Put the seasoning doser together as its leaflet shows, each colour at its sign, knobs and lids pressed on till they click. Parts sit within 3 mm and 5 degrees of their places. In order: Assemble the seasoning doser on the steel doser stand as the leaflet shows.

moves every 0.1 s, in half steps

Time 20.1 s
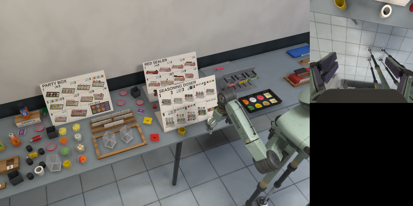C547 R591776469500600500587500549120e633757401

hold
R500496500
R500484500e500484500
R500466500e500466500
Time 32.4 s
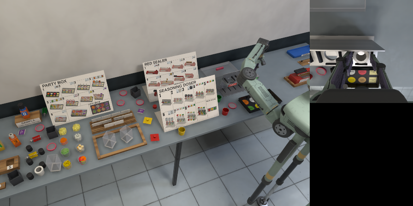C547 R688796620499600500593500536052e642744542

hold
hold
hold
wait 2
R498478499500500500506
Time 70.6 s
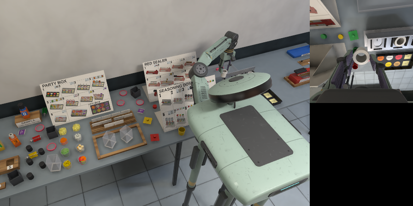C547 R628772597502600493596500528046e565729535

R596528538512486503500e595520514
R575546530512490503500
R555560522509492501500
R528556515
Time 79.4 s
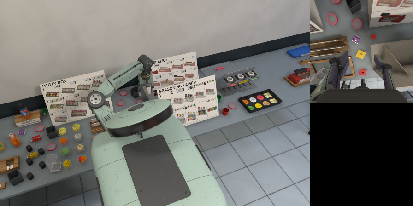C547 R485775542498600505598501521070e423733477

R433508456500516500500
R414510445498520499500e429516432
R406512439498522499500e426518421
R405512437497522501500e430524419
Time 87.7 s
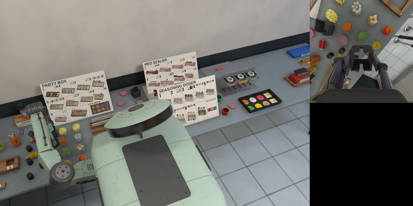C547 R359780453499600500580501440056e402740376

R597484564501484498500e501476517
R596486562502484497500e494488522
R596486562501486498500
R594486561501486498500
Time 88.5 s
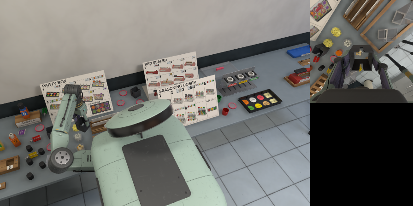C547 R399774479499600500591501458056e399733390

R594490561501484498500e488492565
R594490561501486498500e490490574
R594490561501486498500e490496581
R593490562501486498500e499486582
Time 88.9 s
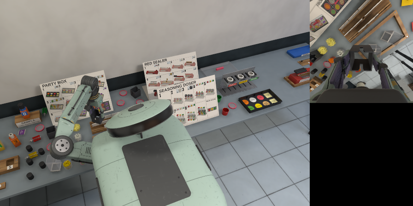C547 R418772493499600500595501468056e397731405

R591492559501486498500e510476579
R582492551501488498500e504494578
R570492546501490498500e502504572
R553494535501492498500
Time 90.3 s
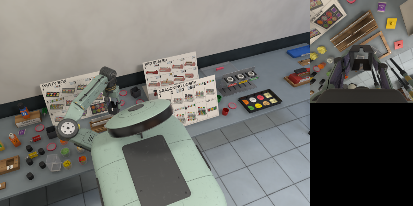C547 R439770507501600501598499479056e399728427

B505485500
B506480500
B507476500
B508472499
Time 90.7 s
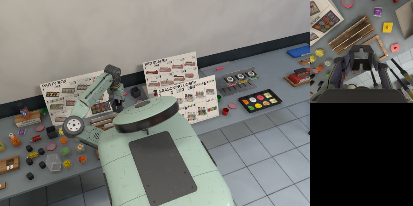C547 R446770512501600501598499479056e406728432

B509468499
B510464500
B512461500
B512460500
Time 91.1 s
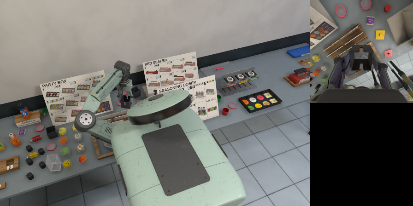C547 R458770521501600501598500479056e418728442

B513458499
B512457499
B513456499
B513456500
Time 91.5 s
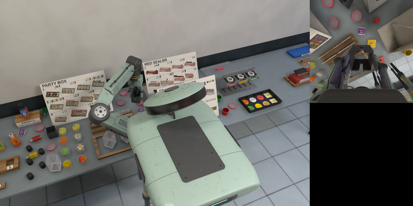C547 R474770533501600501598500479056e434728453

B513457500
B512459500
B511460499
B511462499
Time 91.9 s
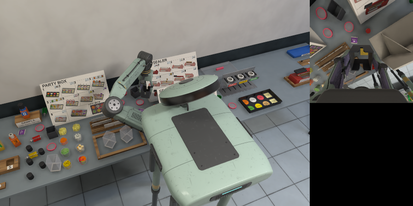C547 R489770544501600501598500479056e449728465

B510466500
B509470500
B508473500
B507477500
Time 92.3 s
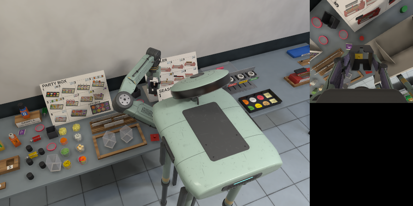C547 R500770552500600500598500478056e460728473

B505482500
B504487500
B502492500
hold
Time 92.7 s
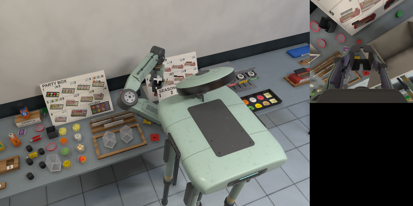C547 R505770556500600500598500478056e465728477

hold
hold
hold
hold
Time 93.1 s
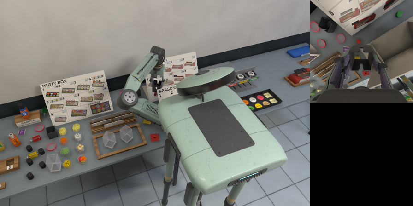C547 R505770556501600501598500478056e465728477

R521502508497498501500e499510525
R544504515497496501500e504516551
R575506527495494501500
R592506533493492503500
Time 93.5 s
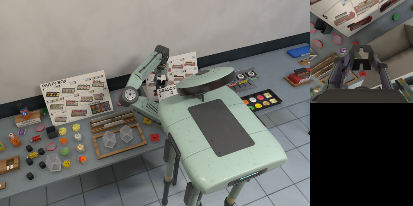C547 R514771559500600498598499481056e467729486

R604504533492490502500e540498599
R608506533493490500500e545504603
R607506532493492500500e554494592
R606504530492492502500e561500591
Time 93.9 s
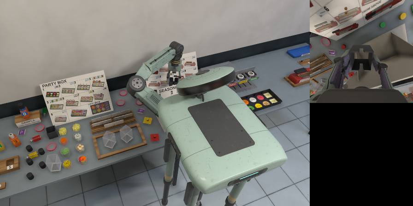C547 R536772567499600492599500488056e476727506

R609504529490492501500e565514596
R606506530491492499500
R604506529493492500500
R605502527493492500500
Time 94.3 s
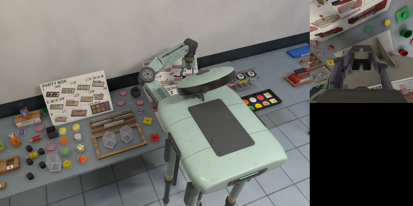C547 R559773573499599485600500494056e492729526

R609502529494490499500e588496559
R608506531496490500500e591498554
R608504531497490501500e593502547
R606504530498488499500e593506543
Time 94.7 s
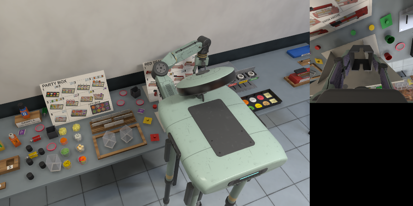C547 R581774580499598480600501501056e511729538

R608506531501486498500e596506535
R606506530503486499500e595506528
R606504530505486499500e597504522
R607504532510484499500
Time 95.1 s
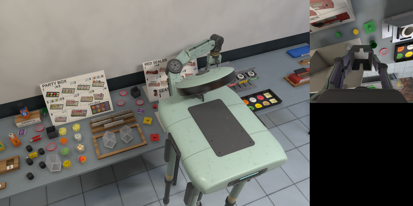C547 R604775587501598480599501511056e532731545

R606506534514482499500
R606508534516482500500
R606510534518482502500e608508496
R603514535517480503500e612512486
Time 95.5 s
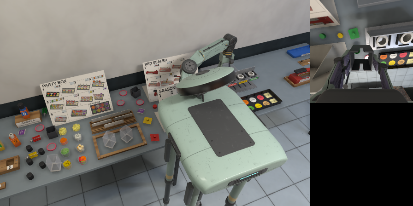C547 R627777594502599490597501524056e555733547

R593522536517482503500e609520482
R579530536515484502500e600528482
R546530528511490502500
R519526519507496500500
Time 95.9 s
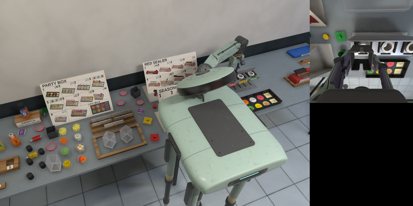C547 R643782601499600498594501535056e577738543

R503516511
hold
hold
hold
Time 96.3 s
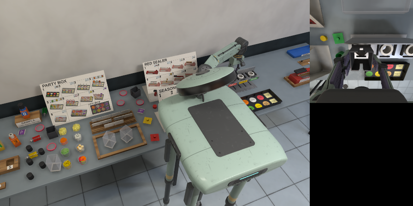C547 R643784602500600500594500535056e576739544

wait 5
R501500498
hold
hold
hold
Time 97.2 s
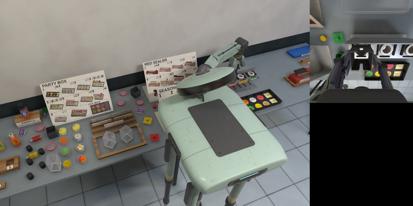C547 R644784602500600500594500535056e576739544

R497508505499498502490
R495516509499498502490
R498520508499498502490
R498516503
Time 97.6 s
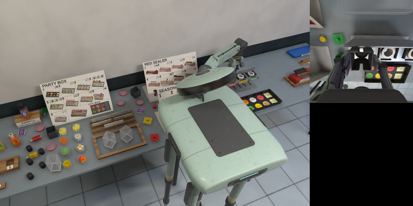C547 R643788603499600499593501536055e577741544

R501512498
R500510500
R500510500
R500510500
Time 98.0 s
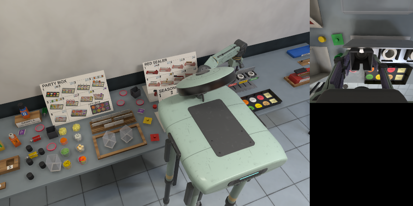C547 R643790603499600500593501537055e576742545

hold
hold
hold
R501500498500500500511
hold
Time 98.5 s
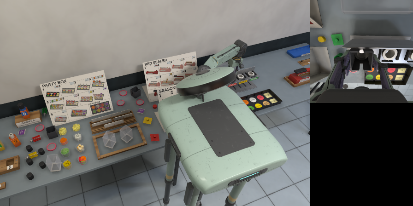C547 R643790603499600500593501536057e576742545

R500500500
hold
hold
hold
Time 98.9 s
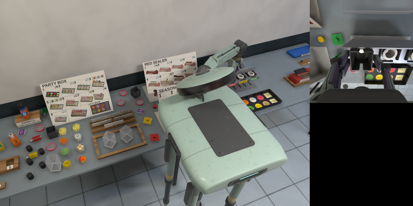C547 R643790603499600500593501537066e576742545

R500480500
R498458499500500500504
R495450497500502500500
R484458495
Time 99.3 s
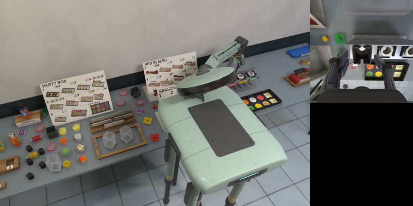C547 R642782603499600500593501536070e577740544

R455470489500506500500e434464511
R421480480502510501500e383454520
R397490472500512500500e360460518
R391496468498514499500e358484514
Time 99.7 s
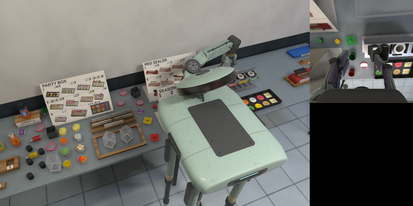C547 R625778598499600501596501529070e556732546

R391498468498514499500
R389500467497514501500e374506498
R386500468499514502500e379514494
R386502468497514501500e383514485
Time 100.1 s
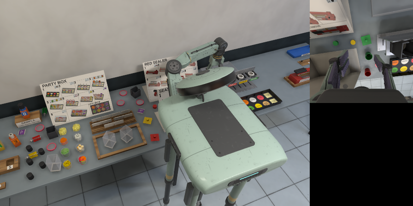C547 R602778590499600502598501519070e529732545

R386502468497514501500e387506473
R389504467497514501500e397504465
R391504468499514502500e398506459
R388506469499514502500e402510454
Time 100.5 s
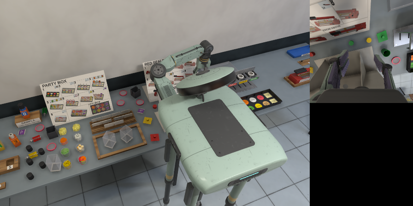C547 R579779583499600502600501509070e506733538

R388506469497514501500e406510447
R388506469497514501500
R388504469497514501500
R389506467499514502500e421514433
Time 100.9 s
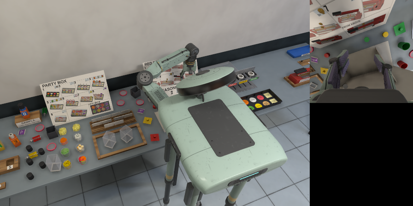C547 R556780576500600501600500498070e486737525

R398506471499512502500e433500429
R411504474499510502500e444504435
R433504480497508501500e460510454
R453504488497506501500
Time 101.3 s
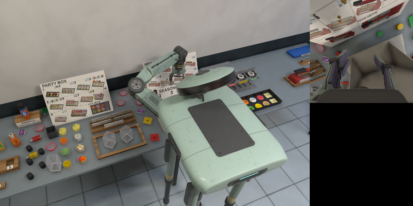C547 R539781571499600501600501491070e474738512

R477502495
hold
hold
R500500500
hold
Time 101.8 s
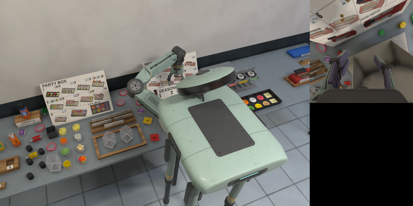C547 R537781571499600501600501491070e473739510

B500504500
B500510500
R498500499 B500518500
B500524500
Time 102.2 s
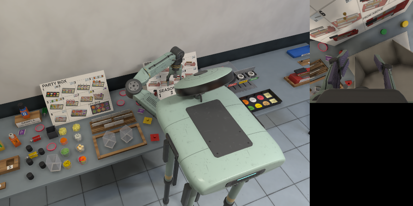C547 R534781569499600501600501491070e469739509

B499530500
B499535500
B499538500
B500540500
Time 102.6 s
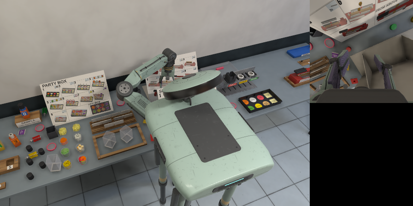C547 R520781564499600501600501491070e456739504

B500540500
B500540500
B499538500
B499534500
